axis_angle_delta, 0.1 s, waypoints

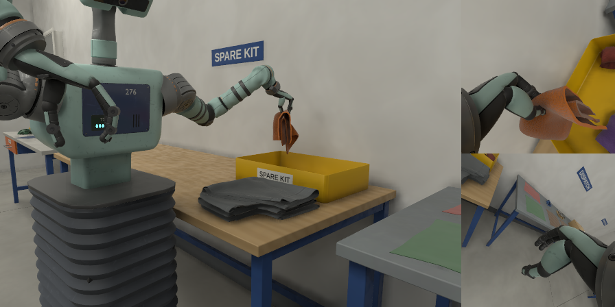R 463 -251 302, 6 7 -100, 64 76 9, 47, tips 13 10 105, 18 69 105, 4 69 105. L 104 768 283, -3 16 -99, -41 -90 -13, 0, tips 4 -26 104, 17 -36 103, 3 -42 107. Base. Camera 909 -441 349, -67 72 -16, 73 68 0

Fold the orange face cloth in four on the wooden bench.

right position: 0.1 0.0 0.0; rotation: -0.90 -0.42 -0.12 0.2; gripper: 4.7; thumb: 0.0 0.0 0.0; index: 0.0 0.0 0.0; middle: 0.0 0.0 0.0
left position: -0.3 0.1 -0.1; rotation: 0.14 0.27 -0.95 11.9; gripper: 0.0; thumb: 1.2 -3.5 -1.6; index: -0.3 1.8 -1.2; middle: 0.1 1.5 -0.9
base: 0.1 0.0 0.0
